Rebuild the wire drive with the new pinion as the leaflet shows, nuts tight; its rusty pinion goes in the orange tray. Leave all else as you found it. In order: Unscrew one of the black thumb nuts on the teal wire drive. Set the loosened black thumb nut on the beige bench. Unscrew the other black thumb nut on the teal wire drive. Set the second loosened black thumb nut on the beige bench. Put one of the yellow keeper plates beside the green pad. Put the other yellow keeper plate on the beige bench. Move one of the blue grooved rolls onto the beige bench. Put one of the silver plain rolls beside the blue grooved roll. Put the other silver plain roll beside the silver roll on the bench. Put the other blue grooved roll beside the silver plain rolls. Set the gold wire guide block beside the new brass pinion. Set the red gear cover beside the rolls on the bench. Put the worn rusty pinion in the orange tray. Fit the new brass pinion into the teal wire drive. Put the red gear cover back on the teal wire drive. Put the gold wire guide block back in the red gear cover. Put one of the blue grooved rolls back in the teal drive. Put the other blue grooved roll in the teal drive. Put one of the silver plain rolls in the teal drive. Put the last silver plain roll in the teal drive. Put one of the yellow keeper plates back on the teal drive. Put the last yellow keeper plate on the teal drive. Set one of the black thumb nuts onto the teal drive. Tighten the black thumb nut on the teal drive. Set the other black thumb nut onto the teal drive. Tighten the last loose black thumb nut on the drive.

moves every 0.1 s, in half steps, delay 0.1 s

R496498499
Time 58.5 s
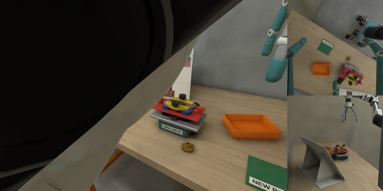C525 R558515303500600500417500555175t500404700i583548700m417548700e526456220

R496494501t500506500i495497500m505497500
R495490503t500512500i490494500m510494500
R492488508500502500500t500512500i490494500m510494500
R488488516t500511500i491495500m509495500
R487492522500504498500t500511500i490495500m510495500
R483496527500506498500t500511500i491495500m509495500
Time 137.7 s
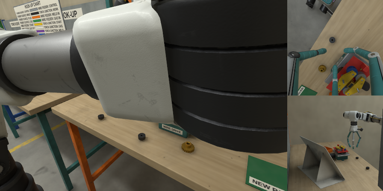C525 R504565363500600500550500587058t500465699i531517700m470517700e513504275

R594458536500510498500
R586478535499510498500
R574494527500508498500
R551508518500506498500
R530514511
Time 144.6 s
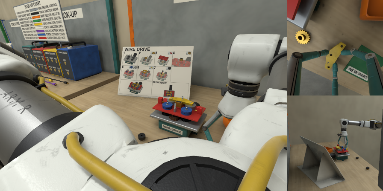C525 R554590329500600500582500443039t500473699i521513698m478513698e501526257

Rt500502500i500498500m500499500
Rt500499500i501500500m499500500
Ri501501500m499501500
Rt500499500i502501500m498501500
Rt500498500i503501500m497501500
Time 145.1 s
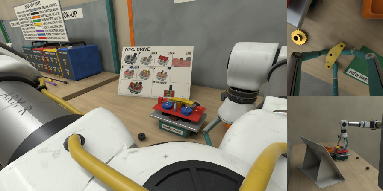C525 R555593329500600500582500442041t500471700i522513698m477513698e501527257

Rt500494500i506503500m494503500
Ri506503501m495503501
Ri505502501m496502501
R498494501t500499500i503501501m498501501
R496484499
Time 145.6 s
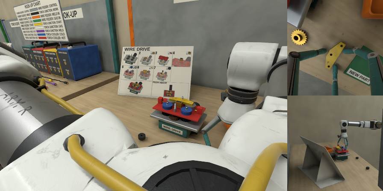C525 R555593329500600500582500442055t500465700i529517699m471517699e501527257

R496474501
R496458501500502500500
R494446507500508500500
R489428520500522500500
R482416535500538500500
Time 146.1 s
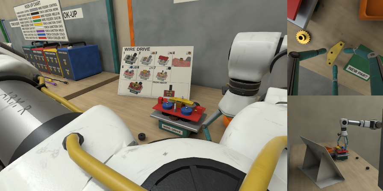C525 R554587330500600500581500441057t500465700i530517700m470517699e502526258

R474408558500558500500
R466410574500572500500
R459418589500582500500
R454428598500586500500
R453440606500590500500
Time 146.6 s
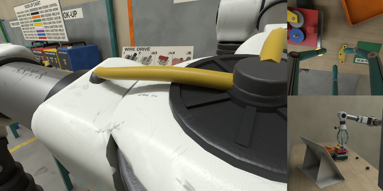C525 R549568343500600500547500412057t500465700i530517700m470517699e508515265

R452450610500594500500
R449462611500596500500e527430576
R450472608502594500500e523440579
R455486596502584500500e517452570
R462498582502572500500e513464560
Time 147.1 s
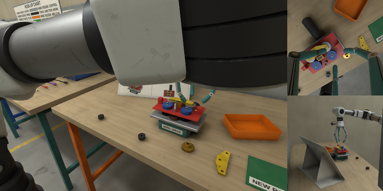C525 R538558368500600499476499403057t500465700i530517700m470517699e515496283

R472510557502550500500e508480543
R482518535502528500500
R491514514502512499500
hold
hold
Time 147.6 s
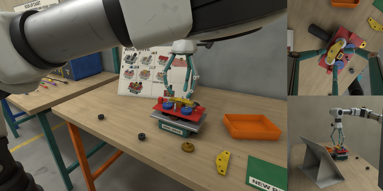C525 R532560380500600499443500418057t500465700i530517700m470517699e517490293

hold
R498508500
R498520500
R499530498
R498530500
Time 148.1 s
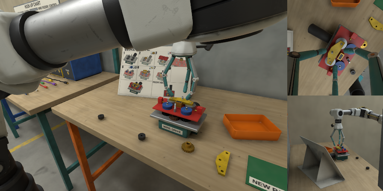C525 R532562380501600500443500418057t500465700i530517700m470517699e517491292

R498526500
R498520500
R498512500
hold
R496502499t500503500i497499500m502499500
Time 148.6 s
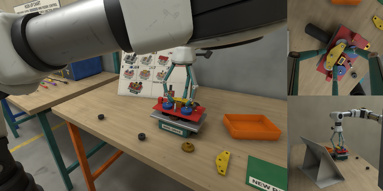C525 R533568380501600500443500418057t500465700i530517700m470517699e517492292

Rt500505500i495498500m504498500
Rt500505500
Rt500505500i496498500
Rt500505500i500501500m499501500
Rt500505500i501501500
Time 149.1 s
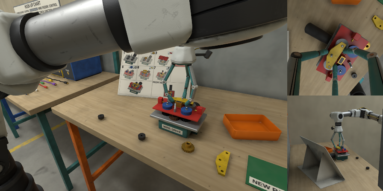C525 R532568380501600500443500418049t500471700i528516699m472516699e517492292

Rt500505500
Rt500503499i495497500m504497500
Rt500507497i490494498m510494498
hold
Rt500508498i492494498
